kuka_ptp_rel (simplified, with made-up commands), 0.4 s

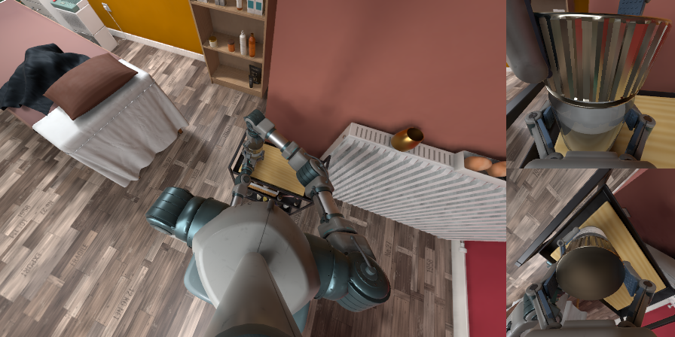R joints 61 -14 -70 60 -129 96 17, 463 160 943, 1 0 -100, 75 -66 0, 91. L joints -17 -17 2 101 41 -4 123, 479 161 865, 98 3 -17, 3 -100 0, 92. Torso joints 470. Base. Camera 39 19 1747, 34 12 -93, 33 -94 0

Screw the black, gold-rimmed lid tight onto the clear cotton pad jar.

R: PTP_REL {A1 -0.15, A2 -0.42, A3 0.37, A4 -0.66, A5 -0.41, A6 0.05, A7 44.59}
R: GRIP(75.0)
L: PTP_REL {A1 0.02, A2 0.03, A3 -0.01, A4 -0.06, A5 0.01, A6 0.04, A7 0.01}
L: GRIP(79.0)
